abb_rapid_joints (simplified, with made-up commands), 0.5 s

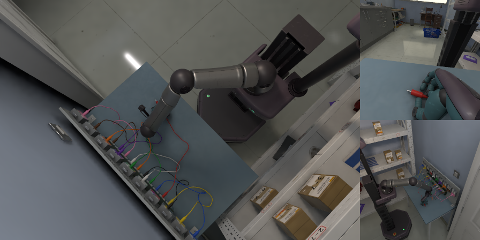R joints 34 79 25 68 126 -87 32, 443 -276 -3, -10 -51 -86, -98 20 0, 8, tips 17 30 107, 18 64 108, 7 44 74, -10 40 66, -21 39 60. Torso joints 746. Base. Camera 570 37 1497, -10 -11 -99, -74 68 0
MoveAbsJ [33.9,78.7,25.1,67.9,126.3,-86.5,31.7], v10, fine, tool0;
g_MoveTo 8.3;
Set_thumb [17.4,30.4,106.6];
Set_index [17.6,63.9,107.5];
Set_middle [6.7,43.6,73.9];
Set_ring [-9.9,40.0,66.2];
Set_little [-21.0,39.1,59.7];
Set_torso [746.3];
Set_base [0.0,0.0,0.0];

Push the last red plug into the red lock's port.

MoveAbsJ [33.9,79.0,25.0,67.6,126.3,-86.5,31.5], v10, fine, tool0;
g_MoveTo 1.1;
Set_thumb [17.6,35.4,106.6];
Set_index [18.8,58.0,107.9];
Set_middle [6.6,43.7,74.1];
Set_ring [-10.0,39.9,66.1];
Set_little [-21.6,39.1,60.1];
